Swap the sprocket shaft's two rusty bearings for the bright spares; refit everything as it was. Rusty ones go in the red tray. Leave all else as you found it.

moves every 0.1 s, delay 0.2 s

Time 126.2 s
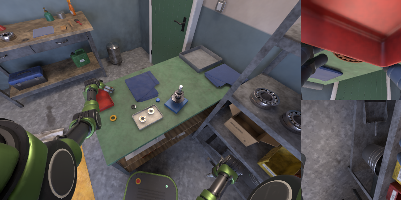C554 R608729278532591528569458558126t500425646i512574647m488574647e538653218 L412698424544582538424511564064t500542645i512460646m488460646e427630311

L501475499
L500484499
hold
L500497499
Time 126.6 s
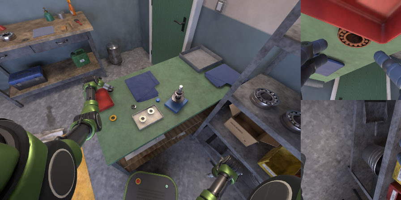C554 R608729278532591528569458558126t500425646i512574647m488574647e538653218 L412690424543582537424511564064t500542646i512460646m488460646e427631310

hold
hold
L501506499
L501514499
L501520499
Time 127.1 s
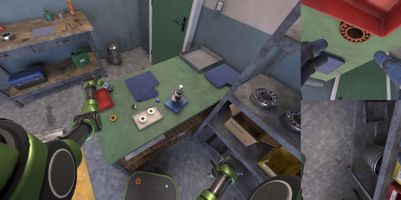C554 R608729278532591528569458558126t500425646i512574647m488574647e538653218 L412689424544582537424511564064t500542646i512460646m488460646e427631310

L500521499501500501500
L500518499
L500515498
hold
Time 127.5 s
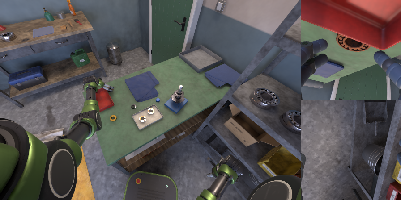C554 R608729278532591528569458558126t500425646i512574647m488574647e538653218 L412696425543582537424511564064t500542646i512460646m488460646e427630311

hold
hold
hold
L501490499
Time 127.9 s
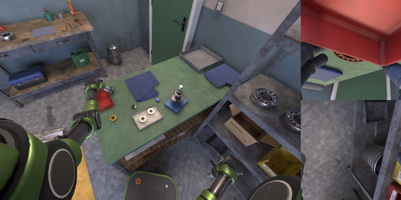C554 R608729278532591528569458558126t500425646i512574647m488574647e538653218 L412699424543582538424510564064t500542646i512460646m488460646e427630312

L501480499
L501472499
L501472499
L500479499
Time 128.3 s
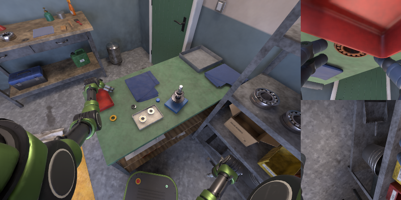C554 R608729278532591528569458558126t500425646i512574647m488574647e538653217 L412694424543582538424510564064t500542646i512460646m488460646e428631311

hold
hold
hold
hold
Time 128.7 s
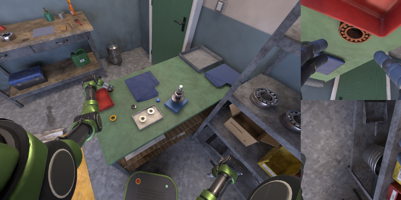C554 R608729278532591528569458558126t500425646i512574647m488574647e538653218 L412689424543582538424510564064t500542646i512460646m488460646e428632310

L501506499
L501514499
L501520499
L501521500
L501518500
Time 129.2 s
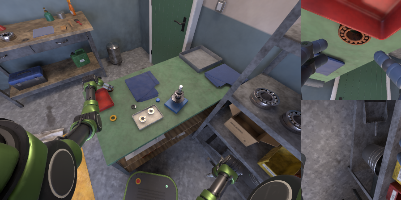C554 R608729278532591528569458558126t500425646i512574647m488574647e538653218 L412693424543582538424510564064t500542646i512460646m488460646e427631311

L501514499
hold
L500503498
hold
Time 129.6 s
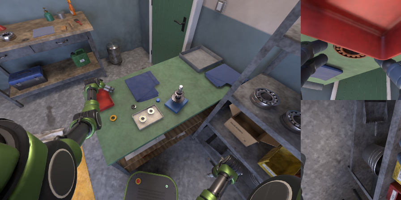C554 R608729278532591528569458558126t500425646i512574647m488574647e538653217 L412698425543582538424510564064t500542646i512460646m488460646e427630312

L500500499
Lt500500499
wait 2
L501489499
L501479499
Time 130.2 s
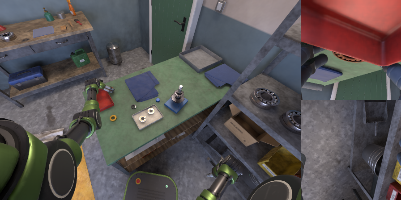C554 R608729278532591528569458558126t500425646i512574647m488574647e538653218 L412699425543582538424510564064t500541645i512460646m488460646e427630312

L500471499
L500472498
L500479499
hold
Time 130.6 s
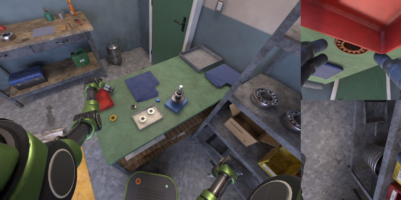C554 R608729278532591528569458558126t500425646i512574647m488574647e538653218 L412693425543582538424510564064t500541645i512460646m488460646e428631310

hold
L501498499
hold
hold
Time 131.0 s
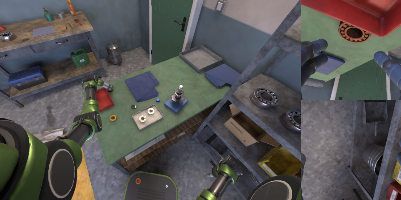C554 R608729278532591528569458558126t500425646i512574647m488574647e538653217 L412689425543582538424510564064t500541645i512460646m488460646e428632310

L501506499500500499500
L500514499
L500520499
L500521499
L500518499
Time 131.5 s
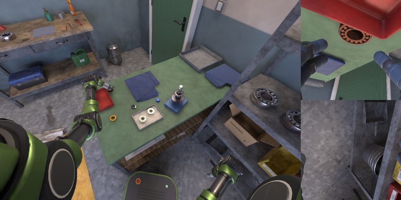C554 R608729278532591528569458558126t500425646i512574647m488574647e538653218 L412692425544582538424511564064t500541645i512460646m488460646e427631311

L501514498
L501509498
hold
hold
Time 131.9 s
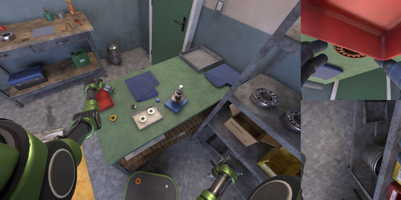C554 R608729278532591528569458558126t500425646i512574647m488574647e538653218 L412699424544582538424511564064t500541645i512460646m488460646e427630312

L500499499t500500501
hold
hold
L500490499t500501500
L501480499
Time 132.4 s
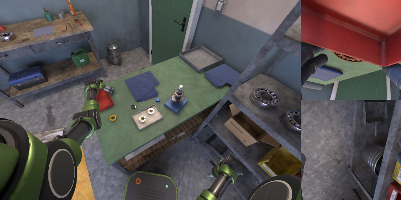C554 R608729278532591528569458558126t500425646i512574647m488574647e538653218 L412699425543582538424511564064t500541646i512460646m488460646e427630312

L501472499
L501472499
L501479499
hold
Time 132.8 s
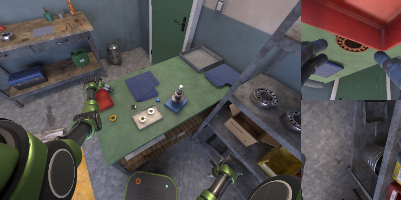C554 R608729278532591528569458558126t500425646i512574647m488574647e538653218 L412692424543582538424511564065t500542646i512460646m488460646e428631310

hold
L500498499
hold
hold
hold
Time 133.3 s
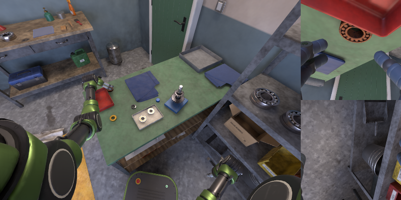C554 R608729278532591528569458558126t500425646i512574647m488574647e538653218 L412689425544582538424511564065t500542646i512460646m488460646e428632310

L500506499
L500514499
L500520499
L500521499
L500518499
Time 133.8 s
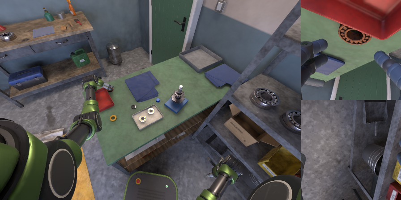C554 R608729278532591528569458558126t500425646i512574647m488574647e538653218 L412692425544582538424511564065t500542646i512460646m488460646e427631311

L501514498
L501508498
hold
hold
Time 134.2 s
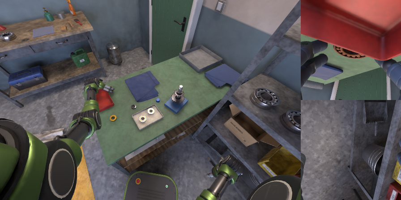C554 R608729278532591528569458558126t500425646i512574647m488574647e538653217 L412698425544582538424511564065t500542646i512460646m488460646e427630312

hold
L500490499
L500480499t500499500
L500472499
L501472498
